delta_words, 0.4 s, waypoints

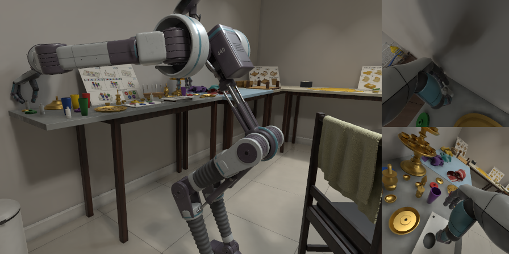R -57 134 1851, 1 100 1, 63 -2 78, 82, tips 21 7 153, 34 108 155, 9 110 155. L -907 171 1317, 0 100 -1, 92 0 38, 29, tips 21 -33 153, 33 -82 155, 9 -83 154. Base. Camera 1047, 0 24 97, 100 0 0

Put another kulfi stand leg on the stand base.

R right 0 open 1t500500500i500500500m500500500 L down 10 tipaway 0 close 19t501483497i499511498m500511498 B500500500
